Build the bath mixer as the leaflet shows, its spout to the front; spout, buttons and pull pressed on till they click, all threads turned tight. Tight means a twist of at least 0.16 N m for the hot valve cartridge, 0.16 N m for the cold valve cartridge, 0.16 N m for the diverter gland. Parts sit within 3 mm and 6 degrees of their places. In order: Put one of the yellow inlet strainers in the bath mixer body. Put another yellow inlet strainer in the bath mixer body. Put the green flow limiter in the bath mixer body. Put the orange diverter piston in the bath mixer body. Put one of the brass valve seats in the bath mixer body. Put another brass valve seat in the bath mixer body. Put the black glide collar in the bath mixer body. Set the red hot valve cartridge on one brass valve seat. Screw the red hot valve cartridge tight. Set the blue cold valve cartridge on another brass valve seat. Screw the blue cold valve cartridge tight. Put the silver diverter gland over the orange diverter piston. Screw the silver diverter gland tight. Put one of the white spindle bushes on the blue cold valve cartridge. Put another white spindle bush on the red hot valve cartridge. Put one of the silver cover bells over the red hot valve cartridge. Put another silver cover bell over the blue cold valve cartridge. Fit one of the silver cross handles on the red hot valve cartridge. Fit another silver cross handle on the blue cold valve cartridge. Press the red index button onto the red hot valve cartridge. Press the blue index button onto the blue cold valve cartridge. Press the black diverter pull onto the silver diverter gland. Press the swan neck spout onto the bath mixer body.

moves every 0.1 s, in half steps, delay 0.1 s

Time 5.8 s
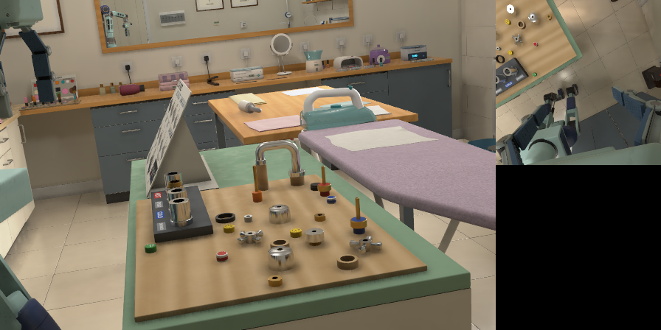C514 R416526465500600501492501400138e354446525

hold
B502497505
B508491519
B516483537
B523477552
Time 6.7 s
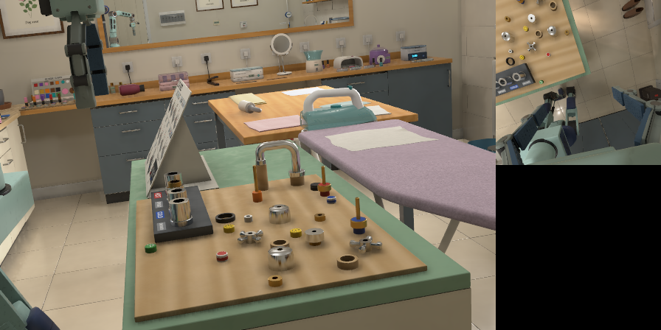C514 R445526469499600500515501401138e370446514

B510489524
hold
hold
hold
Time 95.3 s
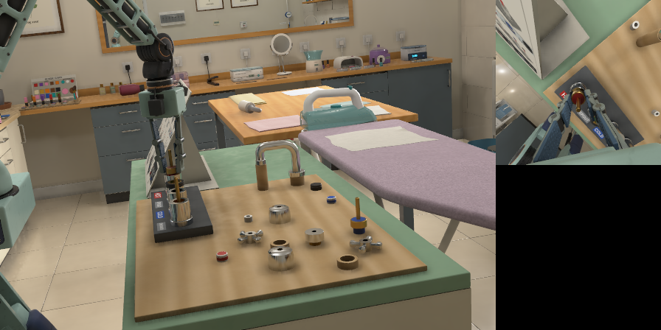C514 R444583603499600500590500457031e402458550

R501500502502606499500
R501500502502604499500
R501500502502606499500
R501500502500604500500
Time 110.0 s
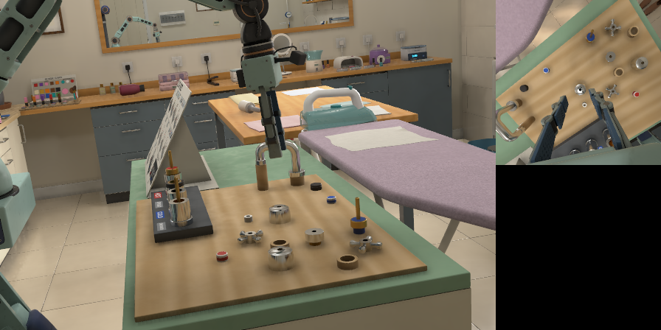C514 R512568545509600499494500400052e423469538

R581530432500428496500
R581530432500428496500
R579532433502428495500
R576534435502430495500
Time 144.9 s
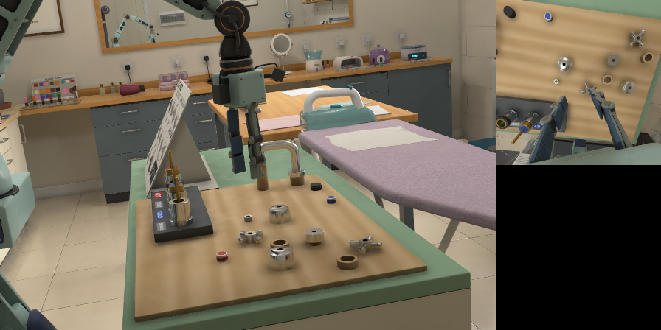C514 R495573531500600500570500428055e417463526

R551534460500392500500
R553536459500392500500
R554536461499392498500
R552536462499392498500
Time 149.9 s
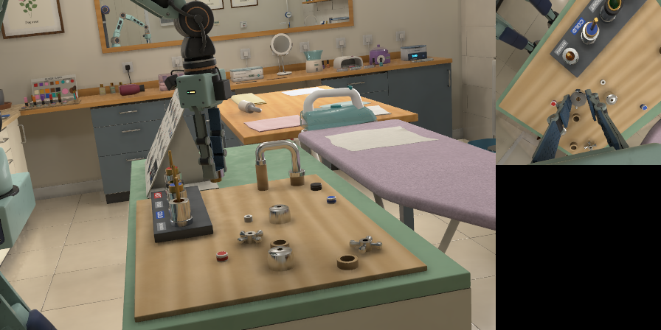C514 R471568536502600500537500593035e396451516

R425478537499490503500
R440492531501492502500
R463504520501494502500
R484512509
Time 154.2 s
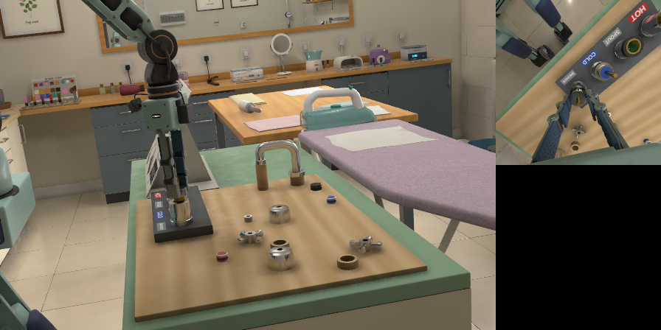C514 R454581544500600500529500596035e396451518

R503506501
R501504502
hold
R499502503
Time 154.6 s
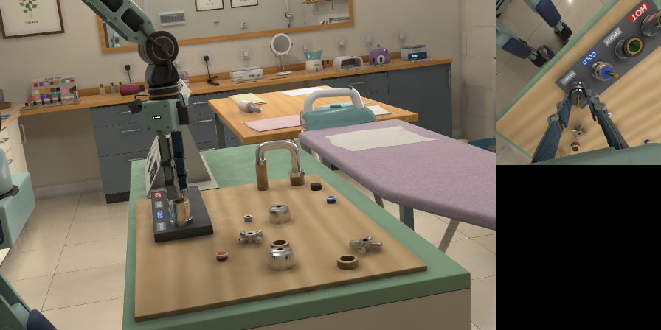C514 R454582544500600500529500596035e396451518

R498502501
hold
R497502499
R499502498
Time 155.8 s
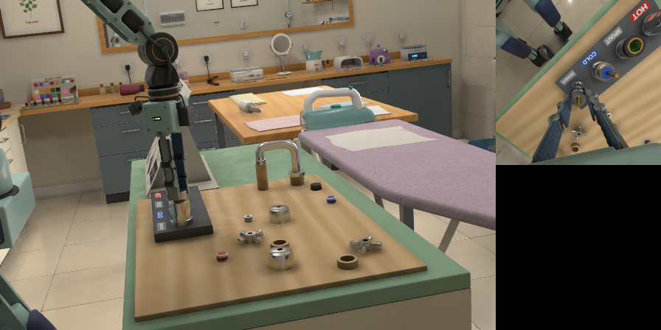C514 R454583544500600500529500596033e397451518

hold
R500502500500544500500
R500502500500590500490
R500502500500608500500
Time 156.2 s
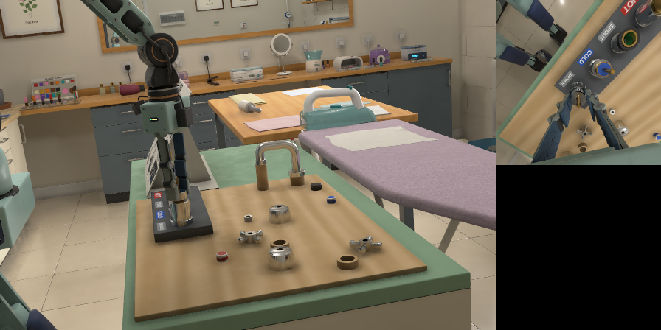C514 R454583544500600500558500581033e396451520

R500502500502606499500
R500502500502606499500
R500502500502608499500
R501502502502606499500
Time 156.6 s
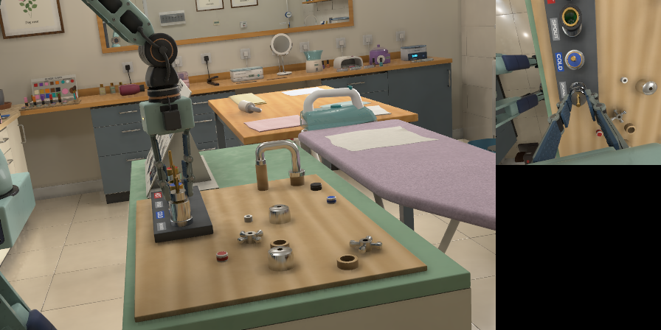C514 R454583544500600499599500515033e396451524

R501502502502606499500
R503502501502608499500
R503502501502608499500
R503502501502608499500
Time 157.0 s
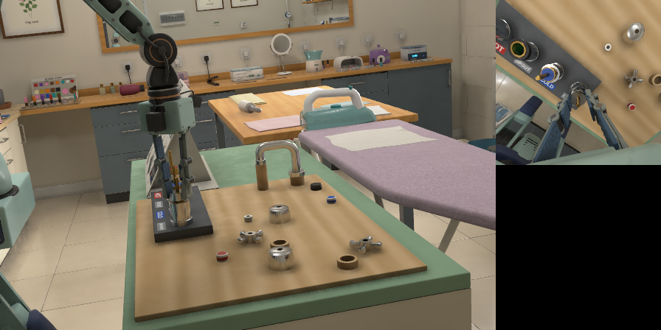C514 R454583544499600499580500440033e395451527

R503502501502608499500
R503502501502608499500
R504502500501608497500
R504502500501608497500
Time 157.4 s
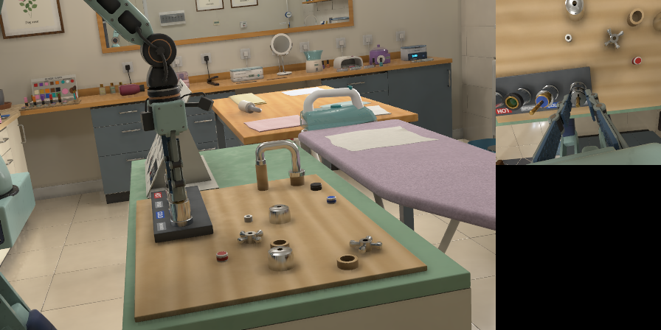C514 R454583544499600500512500401033e394450530

R504502500502608499500
R503502498502606499500
R503502498501608497500
R503502498501608497500
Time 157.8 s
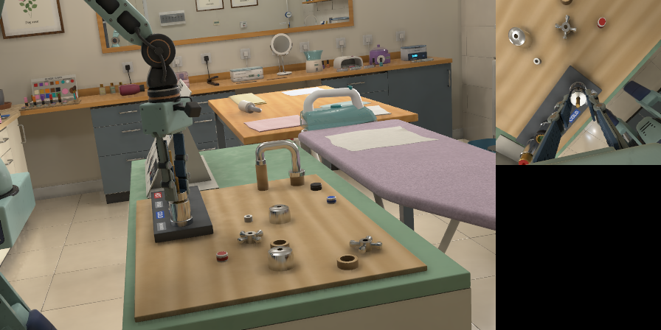C514 R454583544499600500437500422033e394450533

R503502498502606499500
R503502498502608499500
R503502496502608499500
R503502496499608498500
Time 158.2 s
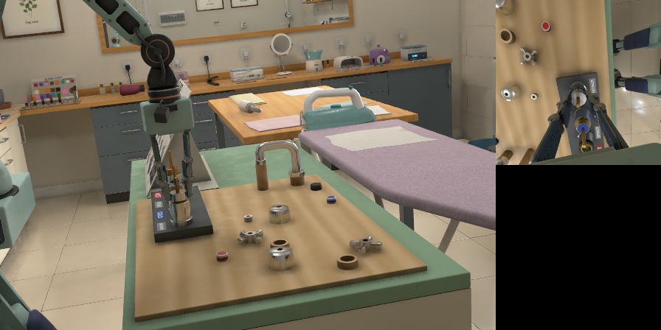C514 R454583544499600500400499491033e393451536

R503502496499606498500
R503502496500608500500
R501502497500606500500
R501502497499606498500
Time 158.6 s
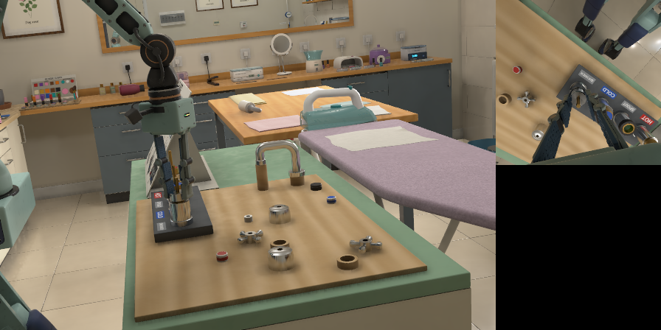C514 R454583544500600500424500565033e392451540

R501502497500604500500
R501502497500588500500
R499502498499564498500
R499502498500554500500e496504525
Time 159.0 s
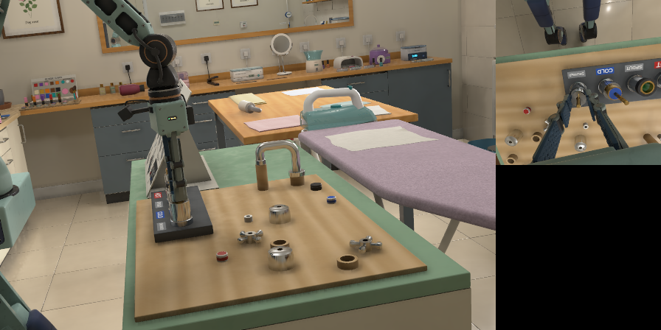C514 R454583544500600500478500598033e392452543

R499502498500550500500e493512550
R499502498500532500500
hold
Re499502510
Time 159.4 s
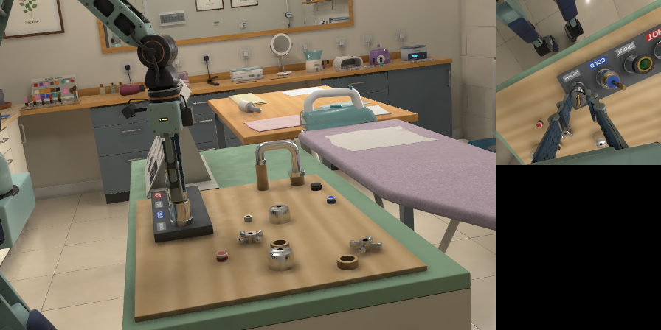C514 R454583544500600500502500600033e390453549

hold
hold
R499502498500500500512
hold
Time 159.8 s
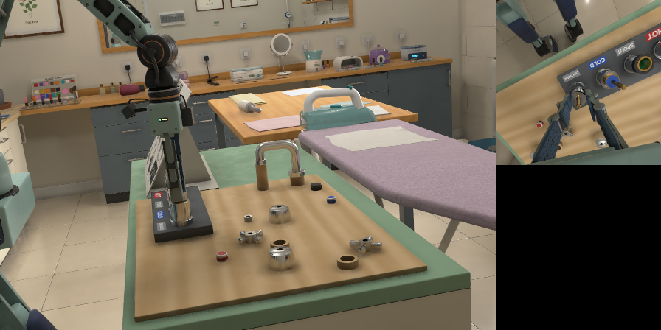C514 R454583544500600500503500600034e390453550

hold
hold
R501500502500492500500
R501500502500454500500e499500503
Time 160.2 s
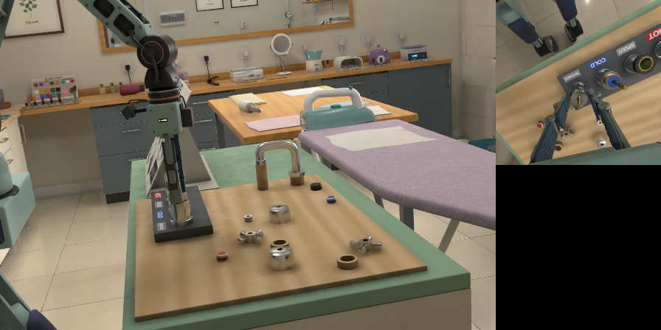C514 R454583544500600500501500600045e390453550

R500500500500414500500
R500500500498396501500
R500500500499394498500
R500500500500396500500
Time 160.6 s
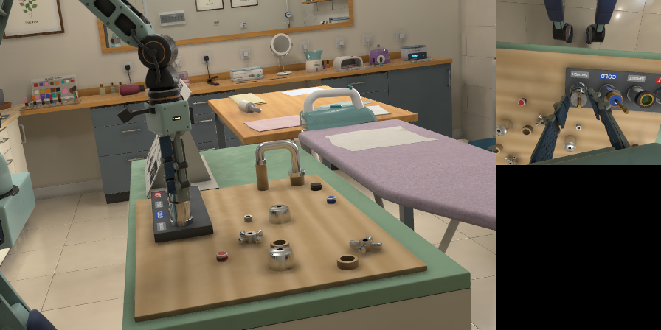C514 R454583544500600500435500576045e391452547

R500500500500394500500
R502500499500394500500
R500500500500394500500
R500500500500394500500
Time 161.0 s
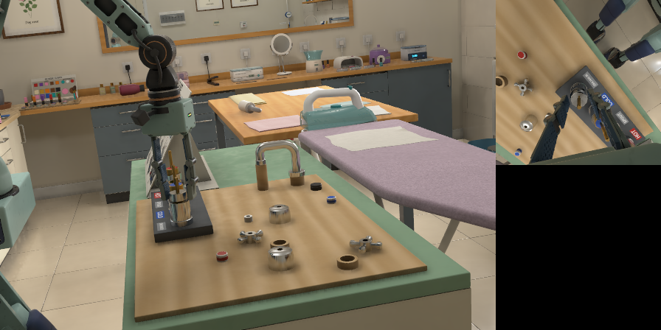C514 R454583544500600500400500507045e392451542

R500500500500394500500
R500500500500394500500
R500500500498394501500
R500500500498392501500
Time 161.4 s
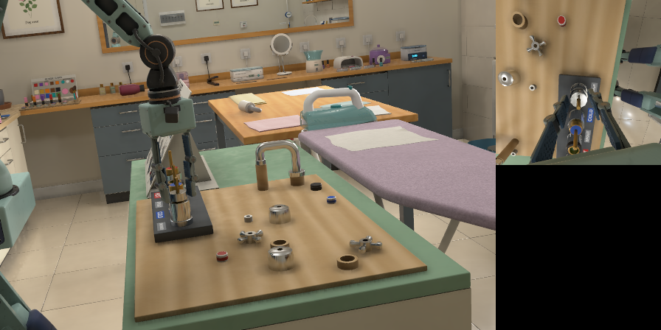C514 R455583544500600500426500433045e393451538

R500500500500394500500
R500500500500394500500
R498500501500394500500
R500500500500394500500
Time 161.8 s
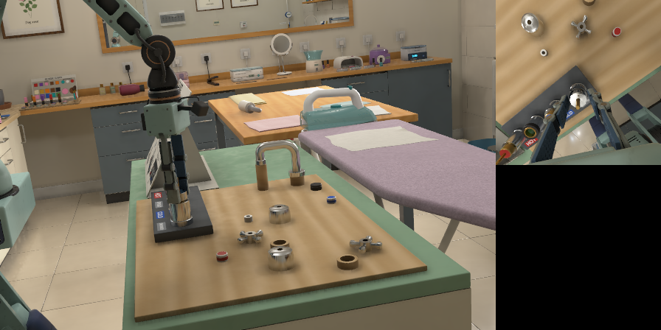C514 R454583544500600500497500400045e394451534

R500500500500396500500
R500500500500394500500
R500500500500394500500
R500500500500392500500
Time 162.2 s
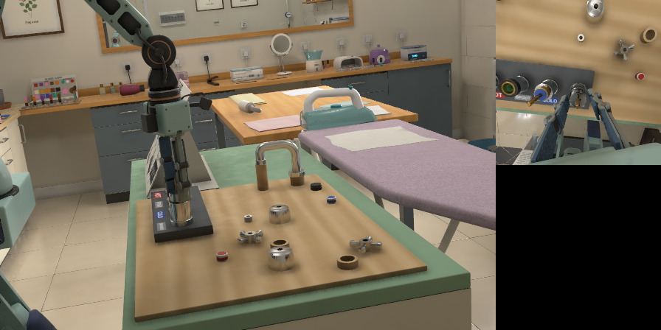C514 R454583544500600500570501428045e395451531

R500500500499394498500
R500500500499394498500
R500500500498394501500
R500500500498394501500
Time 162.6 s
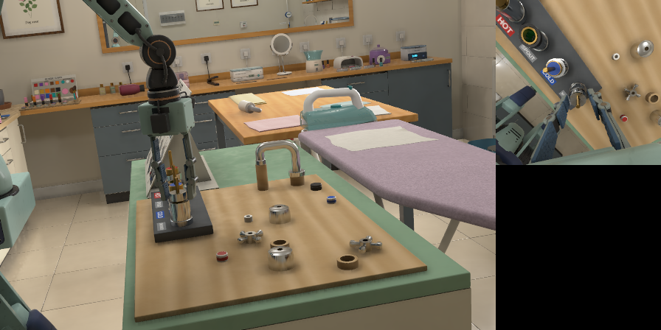C514 R454583544500600500600500499045e395451528

R500500500500394500500
R499500498500392500500
R500500500500394500500
R500500500500394500500
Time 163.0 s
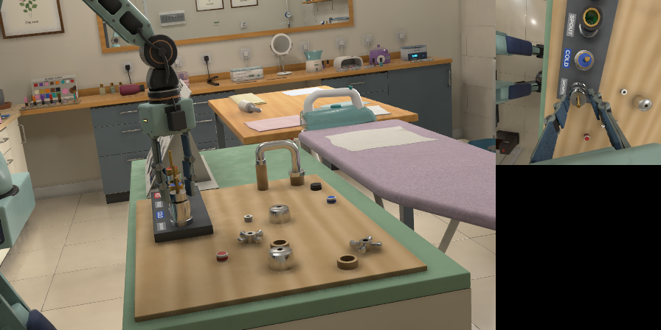C514 R454583544500600500570500572045e396451524

R500500500500394500500
R500500500500392500500
R500500500500396500500
R500500500499420498500
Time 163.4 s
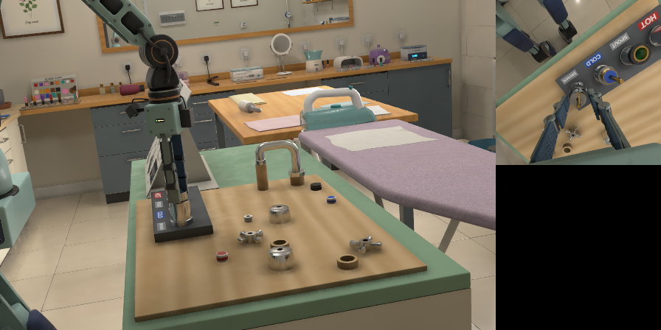C514 R454583544500600500499500600045e397451521

R500502500499444498500
R500502500500458500500e507504480
R500502500499458503500e516510450
R499500498500462500500e519516432
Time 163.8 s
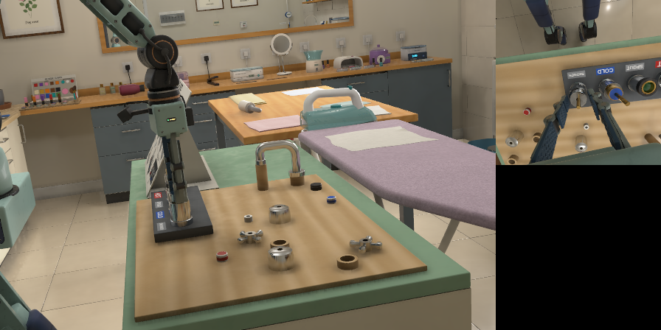C514 R454584544500600500461500592045e399452515

R502498499502476499500
hold
hold
R498502501500500500480
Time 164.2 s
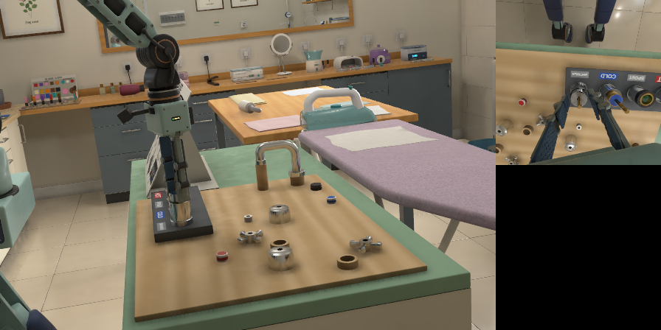C514 R454583544500600500452500588045e400453509

R500500500
hold
hold
hold
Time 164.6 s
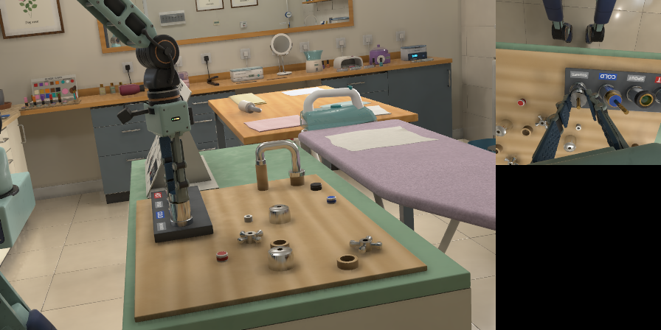C514 R454583544500600500451500587035e400454509

hold
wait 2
R502500499500546500500e502504492
R502500499500590500500
R502500499500606500500
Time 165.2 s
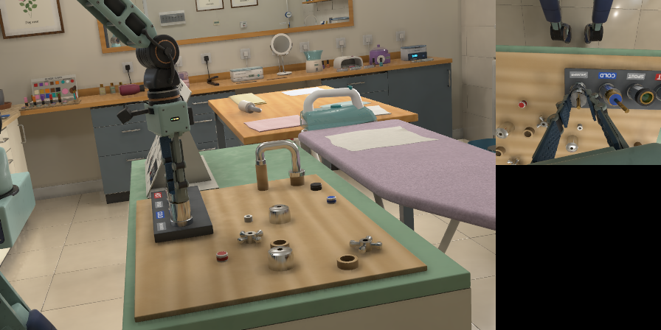C514 R454583544500600500473500596035e400454509

R502500499500606500500
R502500499500606500500
R502500499500608500500
R502500499500608500500
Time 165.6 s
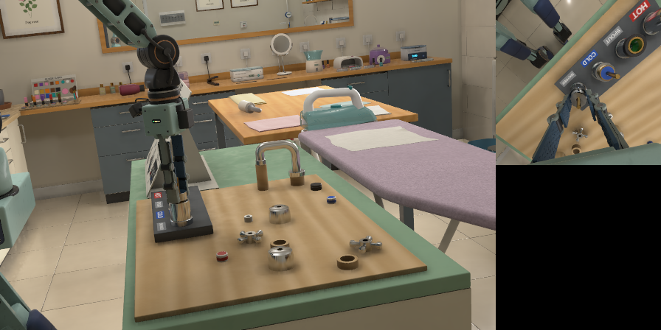C514 R454584544500600500549500587035e399452515

R502500499500606500500
R502500499500608500500
R502500499499608498500
R502500499499606498500
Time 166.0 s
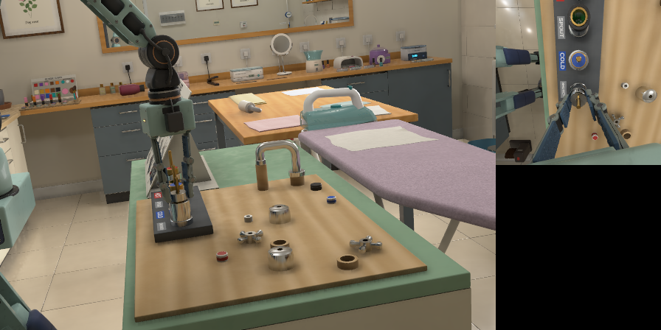C514 R454584544500600500597500524035e397451520

R502500499500606500500
R502500499502606499500
R502500499502608499500
R502500499500606500500
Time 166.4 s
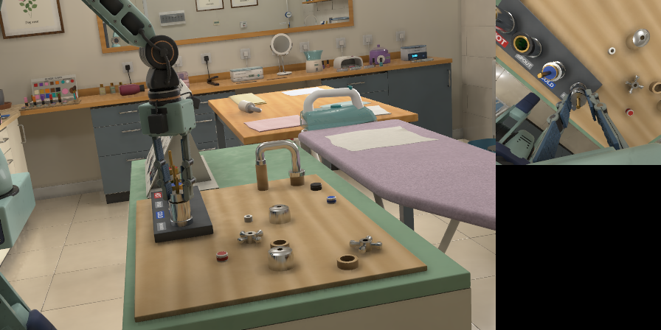C514 R454584544500600500585500448035e396451524

R502500499500606500500
R502500499500606500500
R502500499500606500500
R502500499500608500500
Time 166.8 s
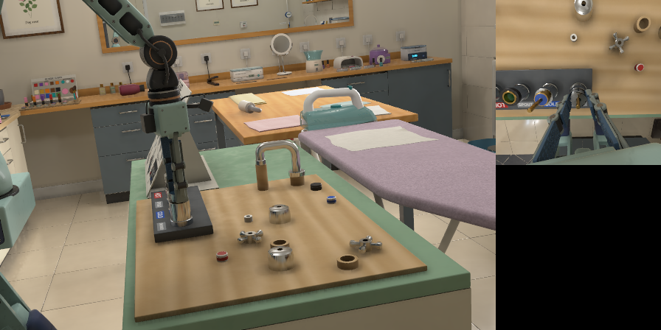C514 R454584544500600500522500403035e396451527

R502500499502608499500
R502498499502606499500
R502498499500606500500
R502498499499608498500
